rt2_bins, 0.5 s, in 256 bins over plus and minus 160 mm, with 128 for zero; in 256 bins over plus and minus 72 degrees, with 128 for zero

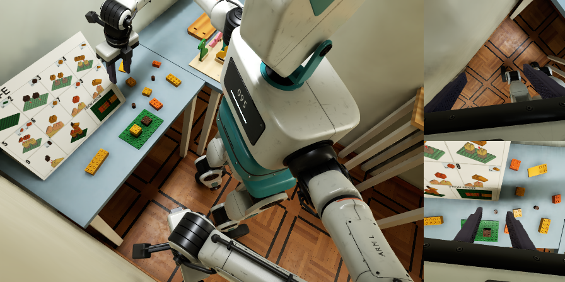R 395 -363 187, 8 -12 -99, -82 -57 0, 53. L 355 261 235, 0 0 -100, 0 -100 0, 128. Base. Camera 412 307 927, -29 -40 -87, -93 33 16

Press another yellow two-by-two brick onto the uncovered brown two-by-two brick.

0 106 70 62 139 135 124 148 128 128 128 128 128 128 0 128 128 128
